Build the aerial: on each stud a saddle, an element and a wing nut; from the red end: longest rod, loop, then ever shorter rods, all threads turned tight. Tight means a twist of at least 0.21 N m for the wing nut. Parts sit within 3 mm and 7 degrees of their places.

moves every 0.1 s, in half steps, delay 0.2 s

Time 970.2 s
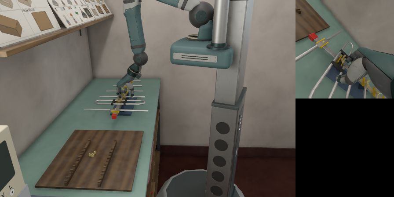C523 R467628561513599507401512511024t515519624i515573625m507544574e486484559

R490502474500492500500
R481502478500494500500i500500501
R475500484500496500500i500502501
R469500494i500504501
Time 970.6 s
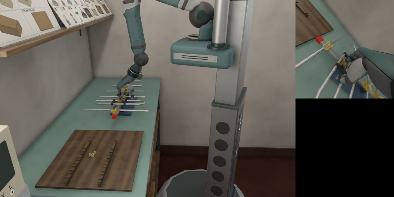C523 R466628557512599508401511507023t515519624i515570625m507544574e485484555

R469500502
R475500513500502500500i500506500
R481500520499504498500i500506500
R488500524500506500500i499506500
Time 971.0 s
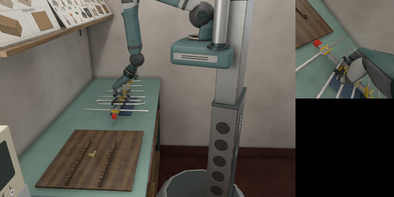C523 R461628557512599508401512506023t515519624i516571625m507544574e485484555

R499500527500506500500i499505500
R510500526500508500500
R517500522500508500500
R525502516i499500500
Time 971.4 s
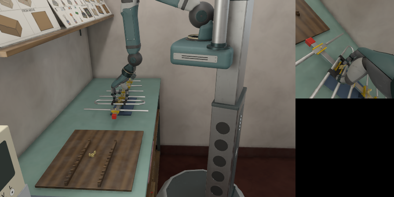C523 R460628562513599507401512510027t515519624i516578625m507544574e485484558

R529502508500504500500i499498500
R529500500500502500500i499496500
R526500490500498500500i499495500
R520500484500496500500i500494500
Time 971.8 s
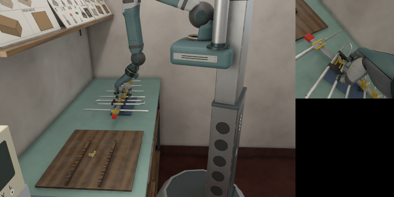C523 R465628563513599507402512513028t515519624i515580626m507544574e486484560

R514502477499494498500i501493500
R505500474499492498500i501493500
R496500472500492500500i502493500
R485500475500492500500i502494499
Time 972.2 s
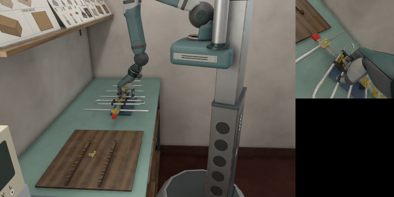C523 R467628559513599507401512509025t515519624i514575626m507544574e485484558

R476502480500494500500
R470502490500496500500i501501500
R471500500i501503501
R474500510500500500500i500505501
